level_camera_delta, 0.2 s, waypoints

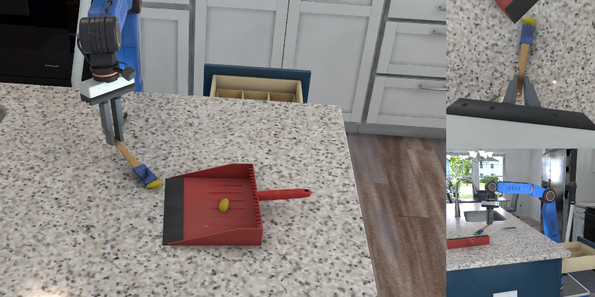R -236 877 1340, 8 99 -9, -73 0 -68, 16. Camera 1849, 3 56 83, 100 -5 0

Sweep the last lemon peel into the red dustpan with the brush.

R491500480500487500484
